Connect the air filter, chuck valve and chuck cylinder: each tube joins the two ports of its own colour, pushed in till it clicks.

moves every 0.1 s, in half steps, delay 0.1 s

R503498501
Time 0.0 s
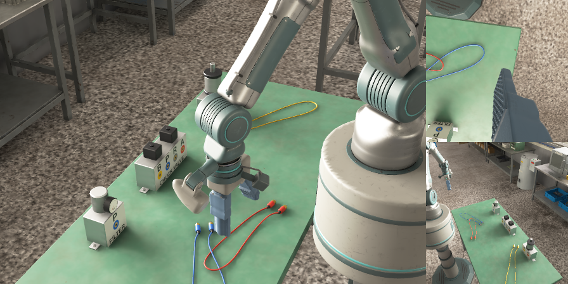C535 R500708465500600500444500417090e555576504

B500496500
B500486500
B501472500
B502457500
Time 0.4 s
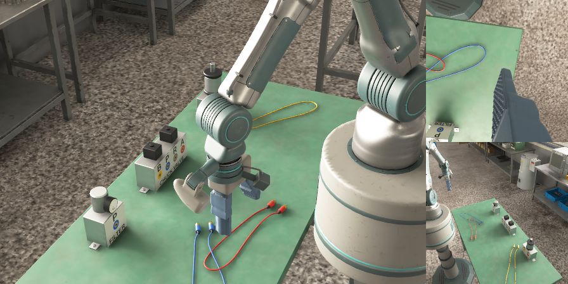C535 R504709470500600500444500417090e558576508

B502446501
B502438501
B502434500
B502433500
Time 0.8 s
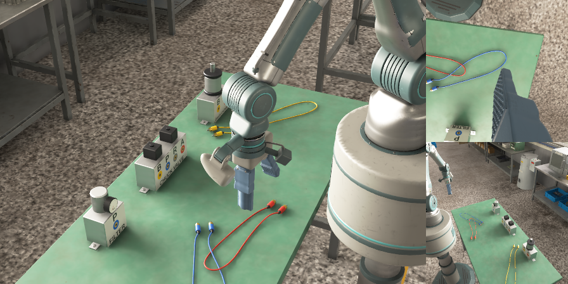C535 R516708489500600500444500417090e571576528

B502436500
B502444501
B502454500
B501468500
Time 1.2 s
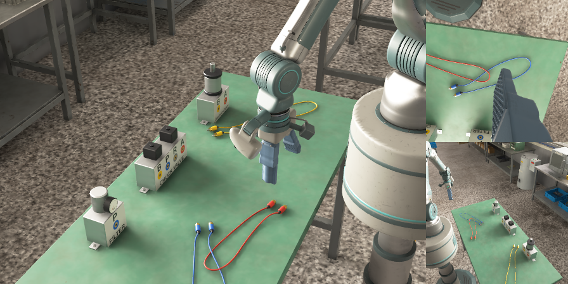C535 R528708508500600500444499417090e583576547

B501482500
hold
hold
hold
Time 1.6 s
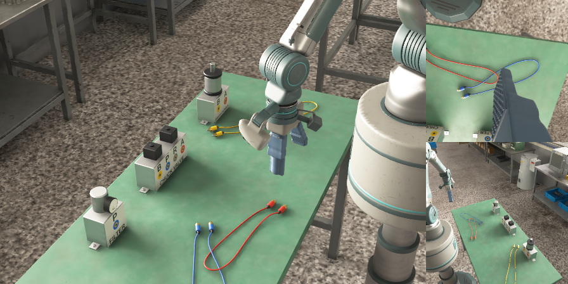C535 R530709512500600500444500417090e585576551

hold
hold
E503499
R503498501 E521492
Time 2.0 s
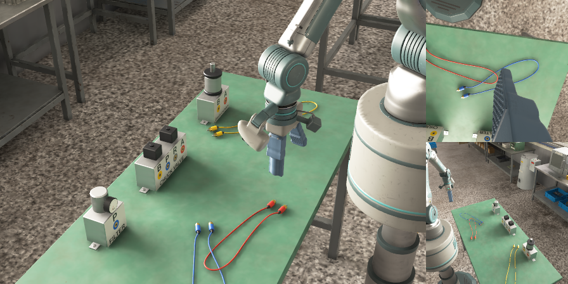C535 R530708512500600500444500417090e585576551

E552481
E585468
E607460
E608460
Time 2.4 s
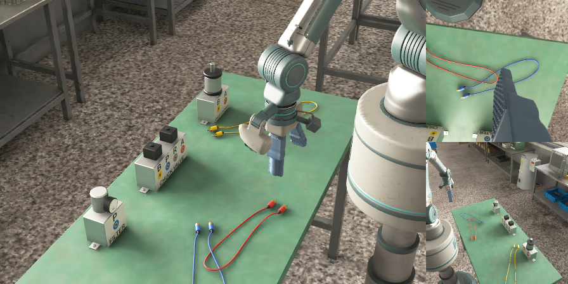C535 R530709512500600500444500417090e585576551

E588468
hold
hold
hold
